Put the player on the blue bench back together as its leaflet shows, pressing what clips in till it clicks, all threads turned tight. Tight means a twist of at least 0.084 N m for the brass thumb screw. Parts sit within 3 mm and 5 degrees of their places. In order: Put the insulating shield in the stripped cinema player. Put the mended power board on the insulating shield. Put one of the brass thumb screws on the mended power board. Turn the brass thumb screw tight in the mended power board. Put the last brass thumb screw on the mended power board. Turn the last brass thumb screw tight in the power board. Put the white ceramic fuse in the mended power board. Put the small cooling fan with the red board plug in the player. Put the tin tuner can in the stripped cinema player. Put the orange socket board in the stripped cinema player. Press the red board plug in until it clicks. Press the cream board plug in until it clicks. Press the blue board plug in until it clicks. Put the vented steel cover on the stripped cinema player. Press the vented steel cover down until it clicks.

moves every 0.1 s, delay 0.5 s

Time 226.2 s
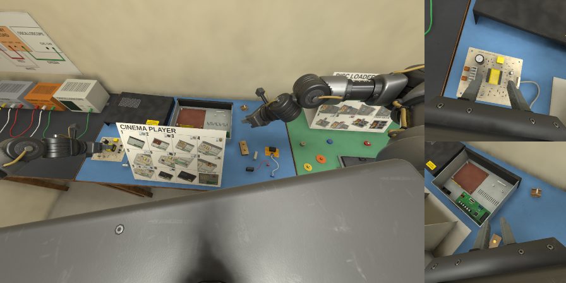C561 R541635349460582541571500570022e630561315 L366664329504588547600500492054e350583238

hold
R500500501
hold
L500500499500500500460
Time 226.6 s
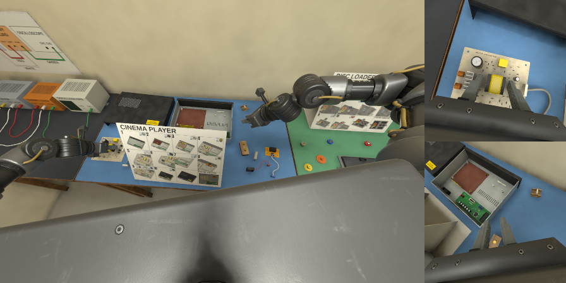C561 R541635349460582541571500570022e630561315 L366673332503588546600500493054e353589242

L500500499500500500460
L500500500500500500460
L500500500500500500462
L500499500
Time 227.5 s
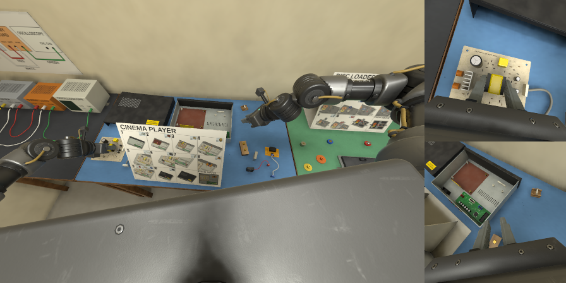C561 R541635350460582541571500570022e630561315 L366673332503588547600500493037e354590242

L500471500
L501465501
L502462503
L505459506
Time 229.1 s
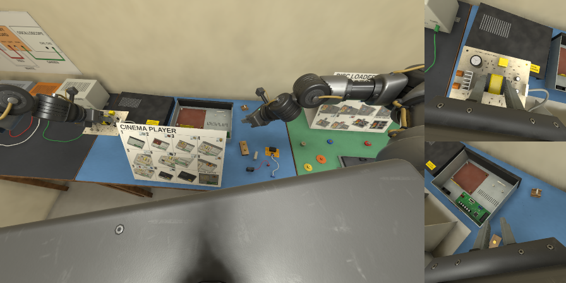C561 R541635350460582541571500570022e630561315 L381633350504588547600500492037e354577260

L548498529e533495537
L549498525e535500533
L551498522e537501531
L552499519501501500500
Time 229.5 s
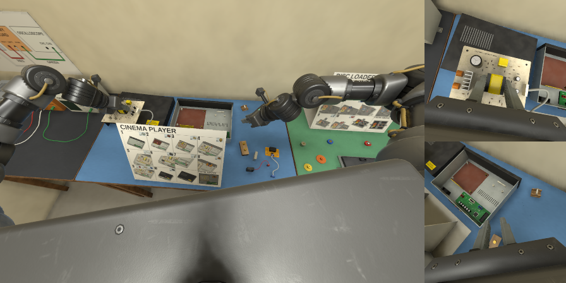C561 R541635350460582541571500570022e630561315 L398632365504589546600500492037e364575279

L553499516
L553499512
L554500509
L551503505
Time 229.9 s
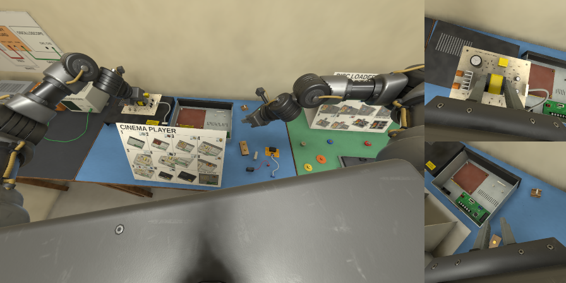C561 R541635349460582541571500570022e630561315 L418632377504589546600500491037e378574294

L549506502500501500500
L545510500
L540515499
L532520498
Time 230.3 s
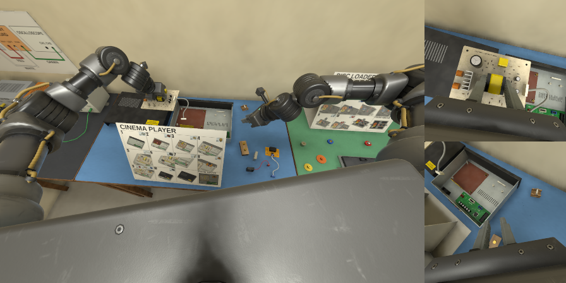C561 R541635349460582541571500570022e630561315 L441632383504588547600500491037e394574305

L526524498
L519528498
L513531497e512522494
L508531498
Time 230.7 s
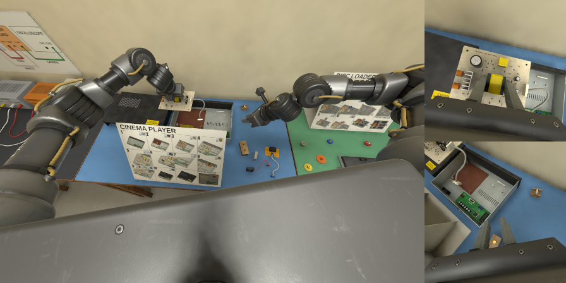C561 R541635350460582541571500570022e630561315 L460636384505589546599500490037e409575312

L504530498
L502526499
L500521499
L500515499
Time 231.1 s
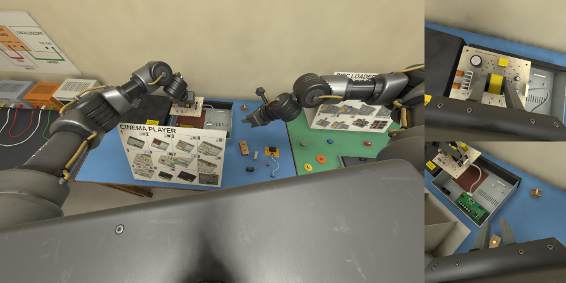C561 R541635349460582541571500570022e630561315 L470647384505589546599500490037e419580312

L499510500
L500507499
L500504499
hold
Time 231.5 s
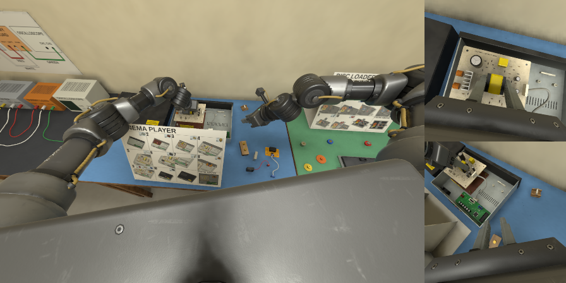C561 R541635349460582541571500570022e630561315 L472659383505589546599500490037e422588310

hold
hold
L499503499500500501500
L499506499499500501500
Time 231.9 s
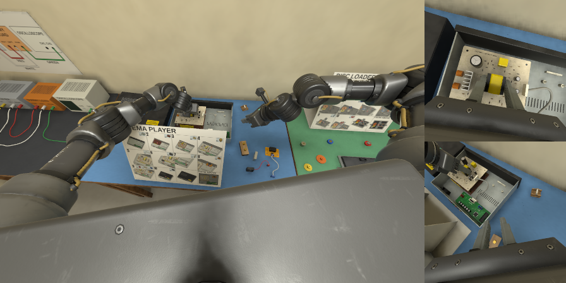C561 R541635349460582541571500570022e630561315 L472664383505588546599500490037e423590309

L499508499
L500507500
L500507499
L500505499
hold
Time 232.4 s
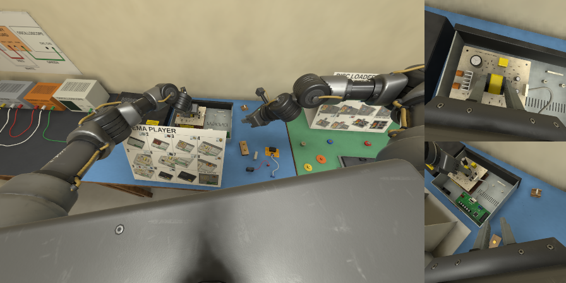C561 R541635350460582541571500570022e630561315 L472664383505589546599500490037e423591309

hold
hold
L500501500500500501515
hold
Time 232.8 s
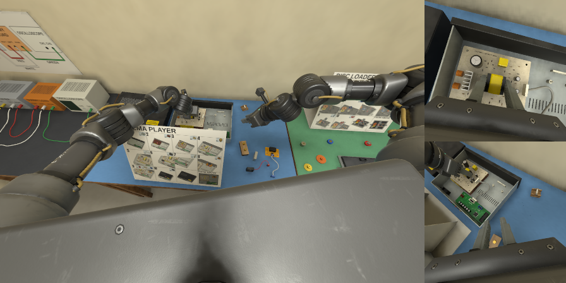C561 R541635349460582541571500570022e630561315 L472668383504589545599501490037e424592308

hold
hold
hold
hold
L499488499
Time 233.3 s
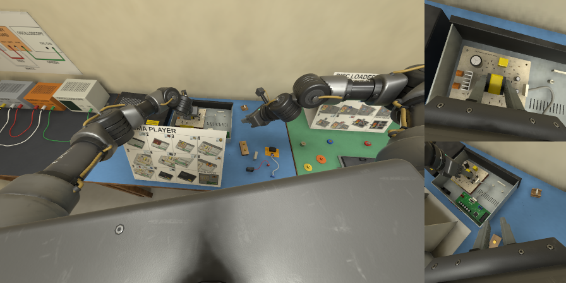C561 R541635350460582541571500570022e630561315 L472669383504589546599501490041e425592308

L499476498
L497470493498496499500
L494473485496490498500
L491480477494486497500
L490487473493483496500
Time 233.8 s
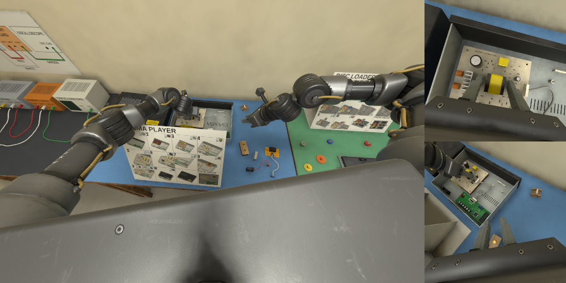C561 R541635350460582541571500570022e630561315 L472669383504589546599501490052e425592308

L489490471492482496500e496497501
L490490471492482496500e495488505
L490490471492482496500e492475509
L490491471492482497500e489466511
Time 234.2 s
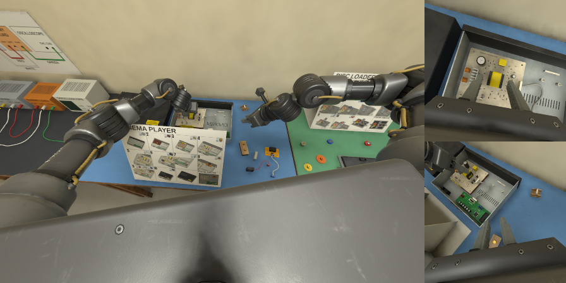C561 R541635350460582541571500570022e630561315 L471658380502590544600500496052e421589309

L490491474493484497500e490466510
L492493478494487498500e492472507
L495496486495492499500e496483504
hold
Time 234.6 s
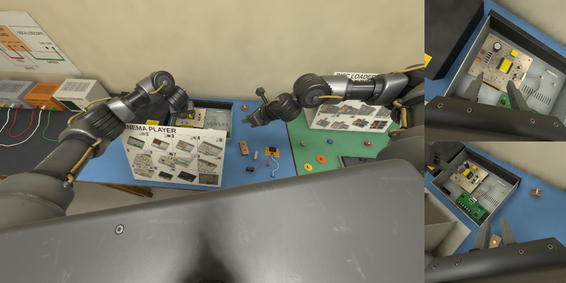C561 R541635350460582541571500570022e630561315 L467653369498594535598494520052e419587310

hold
hold
hold
B500500497
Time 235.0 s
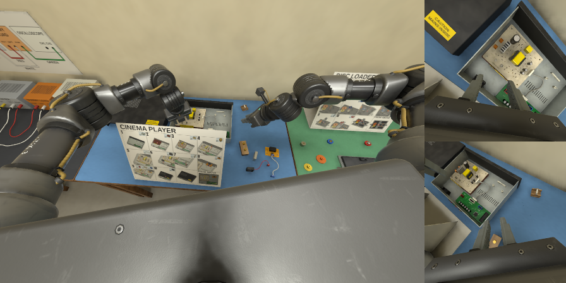C561 R541635350460582541571500570022e630561315 L463649358496596527591493542052e414575313

B500500489
B500500477
B500500465
R502500499 L503500500500500500500 B500500455
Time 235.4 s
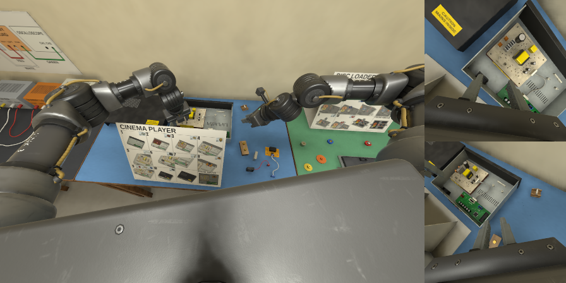C561 R541635350460582541571500570022e630561315 L463649357495597524589494545052e414573313

R502500499 B500500446
R502500499 B500500438
B500500431
L501499500 B500500427
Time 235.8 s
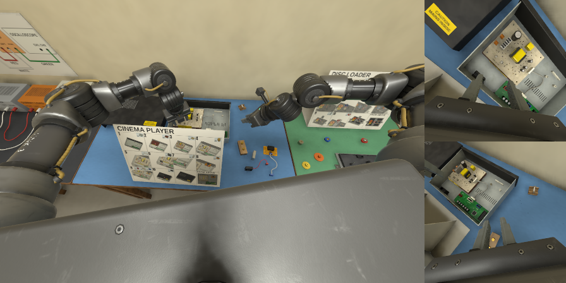C561 R541635350460582541571500570022e630561315 L463649357495597524589493545052e415573314

B500500423
B500500423
B500500423
R500499499 B500500425
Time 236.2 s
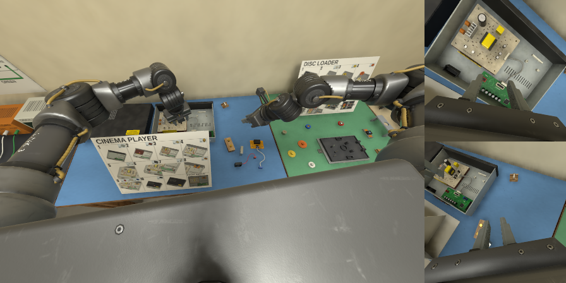C561 R541635349460582541571500570022e630561315 L463649357495597524589493545052e414573313

B500500431
B500500437
L499500499 B500500445
R498500500 B500500453
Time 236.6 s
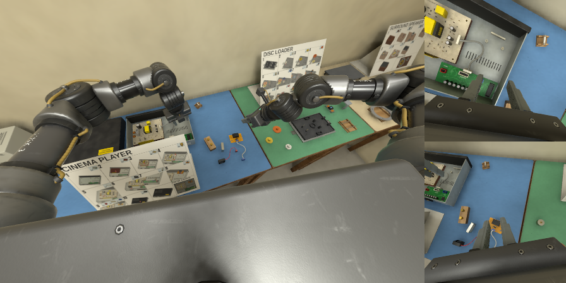C561 R541635349460582541571500570022e630561314 L463649357495597524589494545052e414573313

L498500499 B500500464
L498500500 B500500475
L498500500 B500500487
R498499500 L498500500
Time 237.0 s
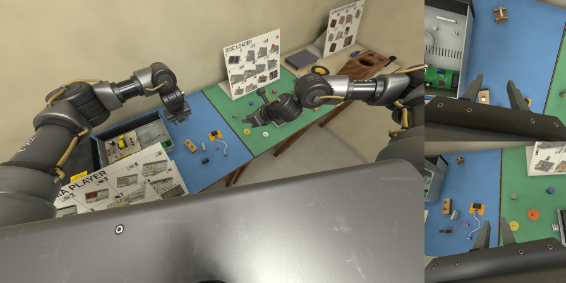C561 R541635349460582541571500570022e630561315 L463649357495597524589494545052e414573314

hold
hold
hold
R500500500
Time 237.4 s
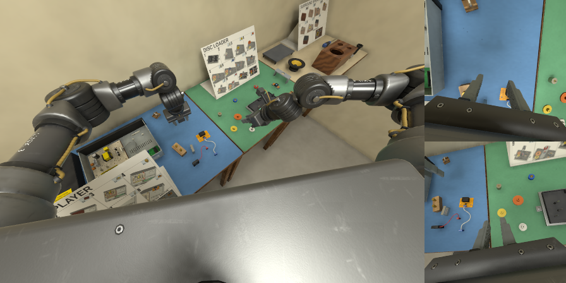C561 R541635349460582541571500570022e630561315 L463649357495597524589494545052e414573314

hold
hold
hold
L497502492498495499473e497497500
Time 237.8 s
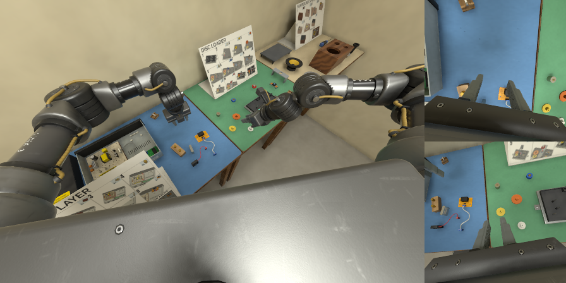C561 R541635349460582541571500570022e630561315 L463649357495597524589494545052e414573314

L494505483496490498500e493496499
L492507476495486497500e490494499
L491508473494483497500e487492498
L490508471493482496500e488489499
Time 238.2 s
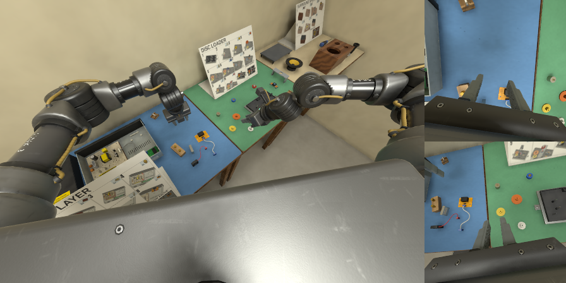C561 R541635349460582541571500570022e630561315 L463649357495597524589494545052e414573314

L490508471492482496500e487489498
L490509471492482496500e487489498
L491509472493483496500e487492497
L492507474494485497500e488493497
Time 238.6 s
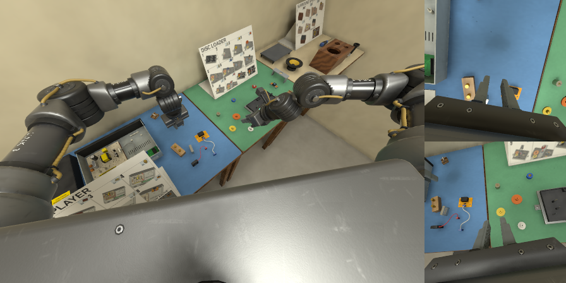C561 R541635349460582541571500570022e630561315 L460651350495598518581494558025e411572313

L493505479494488497500e489493497
L496503488496493498500e495495499
hold
hold
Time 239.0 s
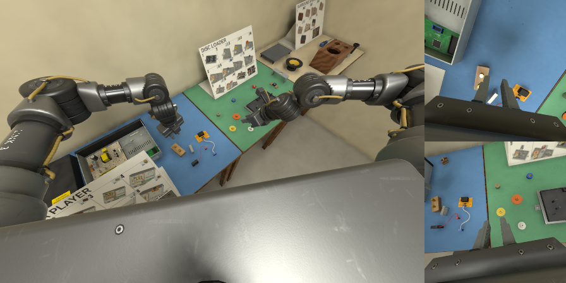C561 R541635349460582541571500570022e630561315 L456655338497600507563497578025e406567312

L500500500500500500500
hold
L500506499
L500517499e504503501
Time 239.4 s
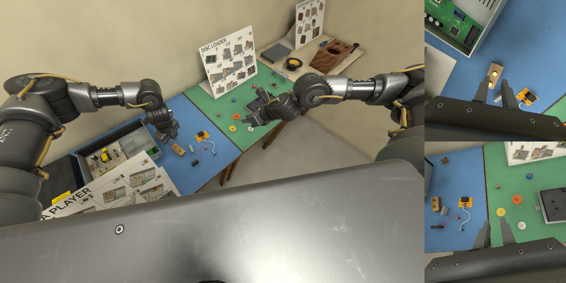C561 R541635349460582541571500570022e630561315 L454657331500600500551500586025e402565311

L500524499e505505501
L500523501e505509500
L500520500e503510499
L499516500e501510498
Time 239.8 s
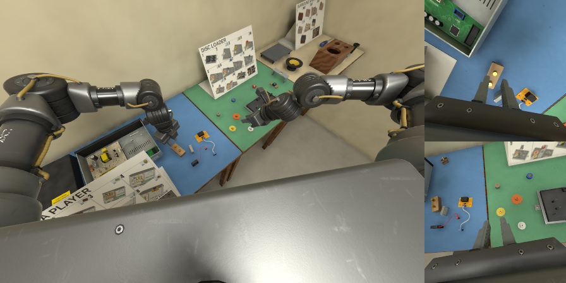C561 R541635349460582541571500570022e630561315 L454657331500600500551500586025e402565311

L500511499e500508498
Le500503499
L500501500
hold
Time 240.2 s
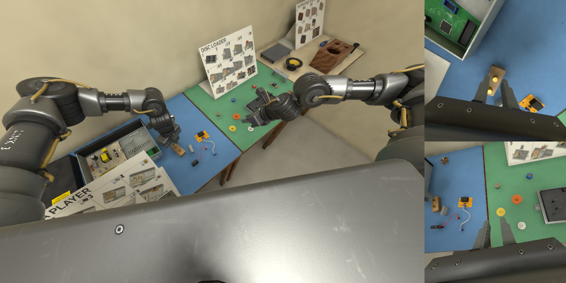C561 R541635349460582541571500570022e630561315 L454666331500600500551500586025e404568311

hold
L500500499500499500475
hold
hold
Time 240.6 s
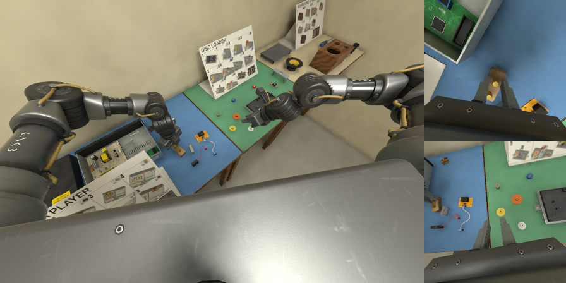C561 R541635349460582541571500570022e630561315 L454670331500600500551500586025e405571311

hold
L500498500
L500491500
L498481501
L493472505500494500500
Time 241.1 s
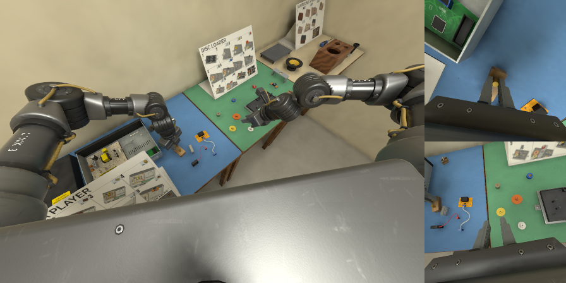C561 R541635349460582541571500570022e630561315 L454670330500600500550500587012e405571311

L485467511500485500500
L473472518500473500500
L462479522500463500500
L457484521500458500500e475490489
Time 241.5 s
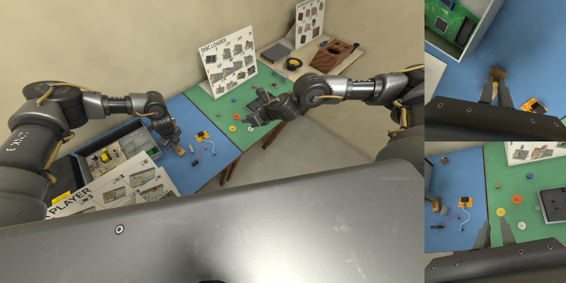C561 R541635349460582541571500570022e630561315 L454668330500600500550500587011e404570311

L457486516500458500500e477483490
L458488510500457500500e477484489
L460490504500457500500e475492485
L461492497500457500500e474498483
